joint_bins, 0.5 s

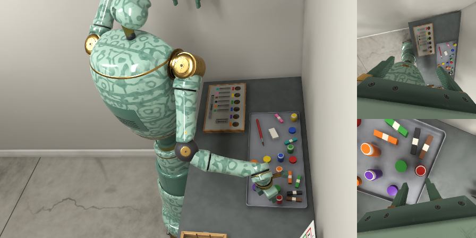R joints -46 8 64 86 75 -77 -15, -79 -591 59, 14 -10 -98, -56 -83 0, 44. L joints 134 2 -95 78 -87 118 -143, 345 -47 637, 0 0 -100, 0 -100 0, 110. Torso joints 522. Base. Camera -741 -917 1390, 48 51 -72, 53 -82 -23

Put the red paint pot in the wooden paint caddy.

138 141 124 102 127 137 105 103 128 128 128 127 128 128 128 255 128 128 128 128
